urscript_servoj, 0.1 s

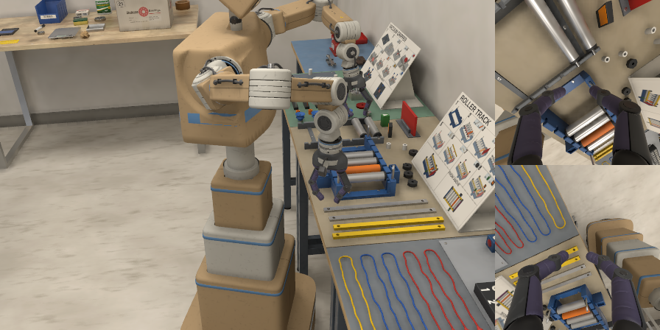R joints 119 47 -125 119 -69 10 -12, 342 -327 185, 0 0 -100, -98 18 0, 27, tips 0 -22 146, 0 21 147. L joints 100 57 -111 119 -67 -10 -44, 378 326 140, 21 -7 -98, 95 -24 22, 37, tips 0 27 146, 0 -27 147. Torso joints 575. Base. Camera 458 -1535 995, -23 83 -50, 97 24 -5
servoj([2.0739, 0.8275, -2.1828, 2.0762, -1.2067, 0.1731, -0.2082]) # right
rq_move(200) # right
set_thumb([0.000, -0.022, 0.146]) # right
set_index([0.000, 0.021, 0.147]) # right
servoj([1.7431, 0.9862, -1.9302, 2.0696, -1.1643, -0.1769, -0.7766]) # left
rq_move(180) # left
set_thumb([0.000, 0.027, 0.146]) # left
set_index([0.000, -0.027, 0.147]) # left
set_torso([0.575])
set_base([0.000, 0.000, 0.0000])

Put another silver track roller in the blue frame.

servoj([2.0740, 0.8266, -2.1827, 2.0759, -1.2069, 0.1729, -0.2078]) # right
servoj([1.7409, 1.0904, -1.9307, 2.0473, -1.2101, -0.2427, -0.5816]) # left
set_index([0.000, -0.026, 0.147]) # left
set_base([0.000, 0.000, -0.0004])
